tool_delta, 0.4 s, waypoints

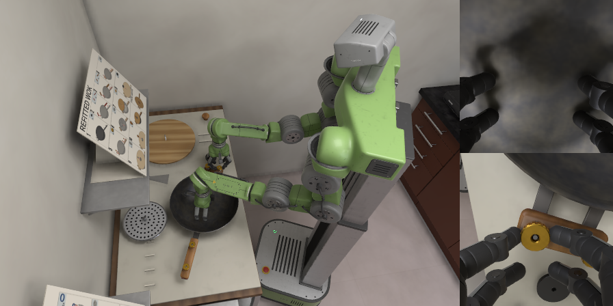R -22 1225 918, 0 100 -1, -99 0 -14, 21, tips 18 -19 147, 18 19 147, -18 18 146, -18 -18 147. L -85 1297 714, 0 100 0, 17 0 99, 71, tips 18 43 147, 18 -43 146, -18 -43 146, -18 43 146. Base. Camera 1327, 2 78 63, 100 -2 0

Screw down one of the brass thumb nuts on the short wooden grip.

R499503500500500487497t500503500i500497499m500497500r500503500 L497499512500500500497t500500500i500503501m500496502r500507501 B500500500
